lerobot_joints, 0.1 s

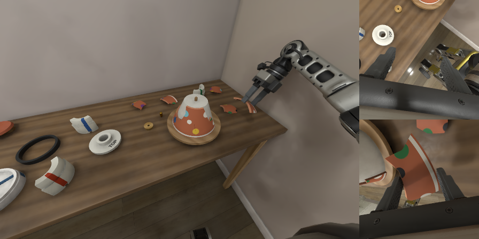R joints 68 54 -49 59 -85 104 -4, 501 -388 117, -5 46 -89, 14 -88 -46, 60. L joints 103 66 -32 122 -48 109 22, 255 221 405, 31 -44 -85, -82 -57 0, 79. Torso joints 416. Base. Head -10 44. Camera 121 -14 433, 71 -13 -69, -17 -98 0
{"right_j1.pos": 67.9, "right_j2.pos": 54.1, "right_j3.pos": -49.5, "right_j4.pos": 58.9, "right_j5.pos": -84.7, "right_j6.pos": 104.1, "right_j7.pos": -4.1, "right_grip.pos": 55, "left_j1.pos": 103.1, "left_j2.pos": 66.3, "left_j3.pos": -32.2, "left_j4.pos": 121.9, "left_j5.pos": -48.5, "left_j6.pos": 109.3, "left_j7.pos": 22.1, "left_grip.pos": 72, "t1.pos": 416.2, "forward.pos": 0.0, "left.pos": 0.0, "turn_left.pos": 0.0, "pan.pos": -10.0, "tilt.pos": 44.0}

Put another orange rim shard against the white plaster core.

{"right_j1.pos": 65.5, "right_j2.pos": 52.3, "right_j3.pos": -47.4, "right_j4.pos": 57.4, "right_j5.pos": -79.0, "right_j6.pos": 103.7, "right_j7.pos": -0.4, "right_grip.pos": 52, "left_j1.pos": 103.1, "left_j2.pos": 66.3, "left_j3.pos": -32.1, "left_j4.pos": 121.9, "left_j5.pos": -48.5, "left_j6.pos": 109.3, "left_j7.pos": 22.0, "left_grip.pos": 72, "t1.pos": 416.3, "forward.pos": 0.0, "left.pos": 0.0, "turn_left.pos": 0.0, "pan.pos": -10.0, "tilt.pos": 43.9}
